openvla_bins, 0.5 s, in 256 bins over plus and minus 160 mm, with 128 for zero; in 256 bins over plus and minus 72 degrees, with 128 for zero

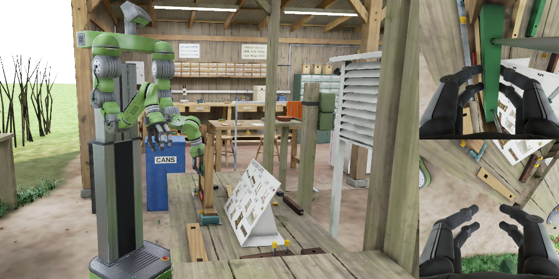R -207 30 1437, 24 96 -15, 64 -28 -72, 36, tips 19 -26 146, 18 27 147, -18 27 147, -18 -27 147. L -25 164 1723, 26 94 22, 96 -28 6, 22, tips 19 20 146, 18 -18 146, -18 -17 145, -18 21 146. Base. Camera 1364, 1 -98 -18

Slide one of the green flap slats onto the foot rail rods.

128 128 128 128 128 128 73 128 128 128 128 128 128 128 128 128 128 128 128 128 128 128 128 128 128 89 128 137 128 128 117 128 128 117 129 128 137 128 128 128 128
